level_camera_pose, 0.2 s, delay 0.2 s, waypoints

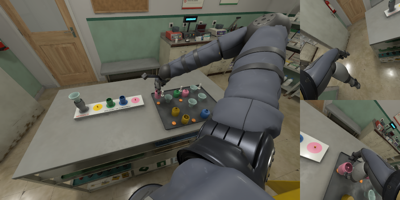R 52 446 537, 1 100 0, -10 0 99, 32, tips 15 21 125, 24 67 126, 6 68 125, -10 42 56, -22 42 51. L -579 296 -183, 0 100 0, 65 0 -76, 96, tips 15 12 123, 21 -106 124, 4 -106 125, -13 -107 122, -28 -104 102. Base. Head -41 45. Camera 592, 0 70 71, 100 0 0
R513612384501600500490500599032t500500500i500500500m500500500r500500500l500500500 L355574204500600500565500424096t500500500i500500500m500500500r500500500l500500500 B500500500 E500500

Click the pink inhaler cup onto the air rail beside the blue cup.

R488616389500600500501500600017t501513497i499493498m500493498l501499500 E501500
